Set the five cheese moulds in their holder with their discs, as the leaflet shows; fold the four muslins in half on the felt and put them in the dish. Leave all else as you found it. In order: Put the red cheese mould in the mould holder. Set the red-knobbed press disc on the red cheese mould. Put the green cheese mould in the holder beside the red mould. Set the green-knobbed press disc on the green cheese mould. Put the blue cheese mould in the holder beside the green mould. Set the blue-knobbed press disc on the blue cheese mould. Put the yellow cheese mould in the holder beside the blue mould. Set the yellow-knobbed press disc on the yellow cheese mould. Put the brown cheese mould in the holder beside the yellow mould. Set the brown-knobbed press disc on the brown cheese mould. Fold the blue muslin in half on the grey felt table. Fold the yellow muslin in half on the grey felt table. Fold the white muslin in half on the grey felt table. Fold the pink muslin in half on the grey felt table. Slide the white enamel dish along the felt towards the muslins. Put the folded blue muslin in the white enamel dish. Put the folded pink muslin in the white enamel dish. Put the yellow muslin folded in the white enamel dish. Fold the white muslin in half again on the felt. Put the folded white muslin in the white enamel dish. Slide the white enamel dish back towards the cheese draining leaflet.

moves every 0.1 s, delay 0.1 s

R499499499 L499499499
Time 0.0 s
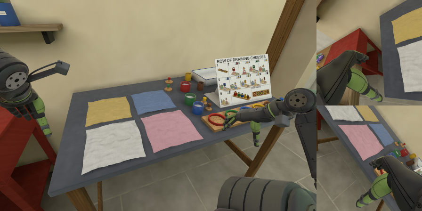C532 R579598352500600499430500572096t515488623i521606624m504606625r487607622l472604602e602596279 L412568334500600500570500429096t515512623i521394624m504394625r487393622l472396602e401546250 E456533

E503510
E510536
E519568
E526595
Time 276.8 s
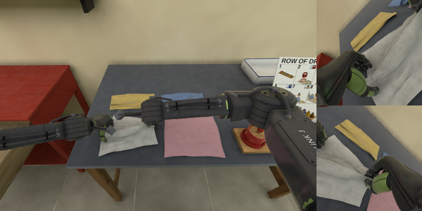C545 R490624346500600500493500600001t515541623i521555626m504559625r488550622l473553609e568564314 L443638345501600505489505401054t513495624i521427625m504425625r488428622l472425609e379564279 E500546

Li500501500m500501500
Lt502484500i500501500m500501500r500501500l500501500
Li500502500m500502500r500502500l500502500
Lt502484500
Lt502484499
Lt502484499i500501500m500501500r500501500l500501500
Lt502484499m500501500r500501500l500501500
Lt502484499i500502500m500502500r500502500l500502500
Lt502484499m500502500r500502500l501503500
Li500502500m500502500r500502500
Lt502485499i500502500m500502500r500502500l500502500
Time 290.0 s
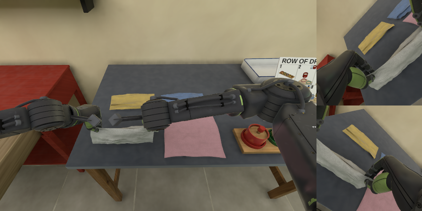C545 R491612333500600500488500599001t515541623i522555626m504559625r488550622l473553609e572558313 L441613333500600500486500401000t516462623i521448626m504449625r488453622l472451609e373552268 E500546

hold
hold
hold
R501503501 L501502501
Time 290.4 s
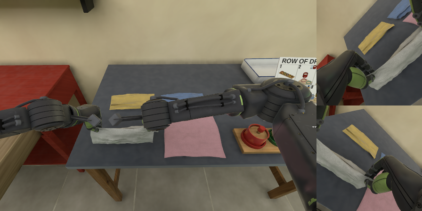C545 R491612333500600500488500599001t515541623i522555626m504559625r488550622l473553609e572558313 L441613333500600500486500401000t516462623i521448626m504449625r488453622l472451609e373552268 E500546

R501506503 L501506504
R501508507 L501508507
R501509511 L501508510
R501508514 L501507513
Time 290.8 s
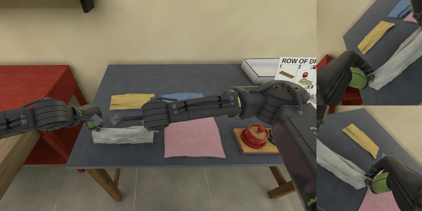C545 R491615336500600500487500599001t515541623i522555626m504559625r488550622l473553609e572559313 L441616336500600500486500401000t516462623i521448626m504449625r488453622l472451609e374553270 E500546

R501505515 L501506515
R501504516 L501504517
R501504516 L500503517
R501505516e496499501 L501504516
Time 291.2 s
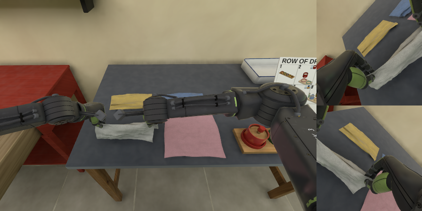C545 R491618343500600499488501599001t515541623i522555626m504559625r488550622l473553609e572561313 L441619343500600500486500401000t516462623i521448626m504449625r488453622l472451609e376554274 E500546

R501506515 L501505515
R501506514 L500507514
R501508514 L500508514
R501509514 L501509513
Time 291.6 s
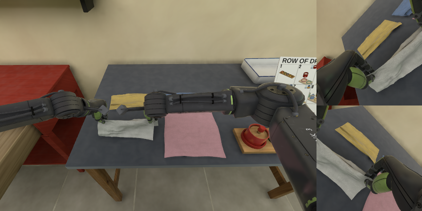C545 R491621350500600499487501599001t515541623i522555626m504559625r488550622l473553609e571561313 L441622349500600500486500401000t516462623i521448626m504449625r488453622l472451609e378555278 E500546

R501509514 L500509513
R501509513 L500509513
R501510512 L500509513
R501510513 L501509513
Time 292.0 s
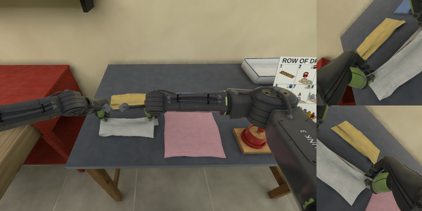C545 R491625356500600499487501599001t515541623i522555626m504559625r488550622l473553609e569563313 L440626356500600500486500401000t516462623i521448626m504449625r488453622l472451609e381557282 E500546

R501509514 L500509514
R501509513 L500509514
R501510513 L500509513e508503509
R501510513 L501509512e509502510
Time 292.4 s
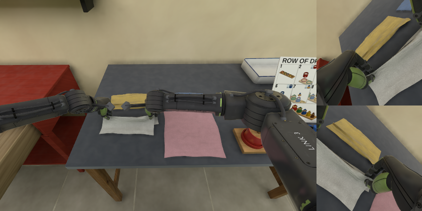C545 R491630362500600499488501599001t515541623i522555626m504559625r488550622l473553609e567566313 L440631362500600500486500401000t516462623i521448626m504449625r488453622l472451609e384559285 E500546

R501509512 L501509512
R501507510 L501508510
R501505507 L500505507
R501502503
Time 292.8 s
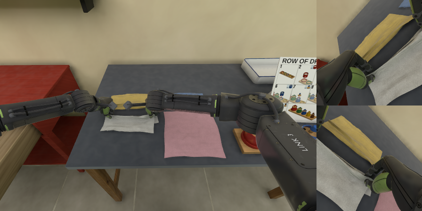C545 R491634367500600499488501599001t515541623i522554626m504559625r488550622l473553609e564569312 L440635367500600500486500401000t516462623i521448626m504449625r488453622l472451609e388561289 E500546

L501499500
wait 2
L500499499
Rt502508497i499493497m500499499r499505500l499504500
Rt501495500i499504499m500504500r500511500l499510500
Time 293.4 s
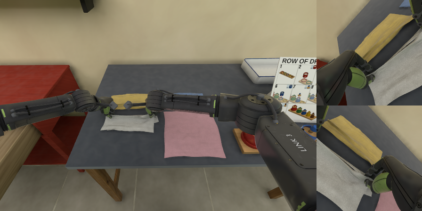C545 R491635368500600499488501599000t515541623i522555626m504559625r488550622l473553609e564569312 L440636368500600500486500401000t516462623i521448626m504449625r488453622l472451609e388561290 E500546

Rt500486502i500512500m500508501r500516501l500511500
Rt500484502i500513500r501511500l500511500
Rm500506501r500508500l501508500
Rt500495500m500504500
